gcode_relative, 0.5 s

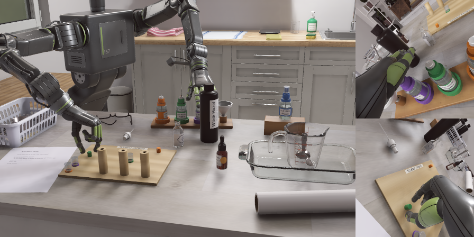R 464 -521 34, 11 -10 -99, 66 75 -1, 12, tips 15 28 125, 15 65 126, 6 44 74, -10 41 66, -22 39 60. L 585 -101 62, 12 -12 -99, -62 76 -17, 29, tips 56 -104 74, 27 -143 97, 5 -153 102, -17 -145 97, -40 -122 85. Base. Camera 1344 -1300 512, -55 77 -32, 82 57 -3

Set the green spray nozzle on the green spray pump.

T1 G91 G1 X-0.5 Y0.2 Z-6.6 A0.0 B0.0 C0.0 S12.0
T2 G91 G1 X0.0 Y0.0 Z0.0 A0.0 B0.0 C0.0 S29.5
